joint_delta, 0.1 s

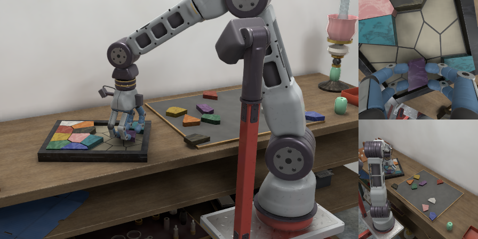R joints -46 14 110 0 57 97, 645 342 33, 0 0 -100, 63 -78 0, 29, tips 19 -25 130, 18 20 130, -18 26 130, -18 -27 130. Torso joints 176. Camera -587 785 620, 83 -41 -38, -44 -90 1

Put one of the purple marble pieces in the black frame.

R501506507501488499501t500499500i500500500m500501501r500499501
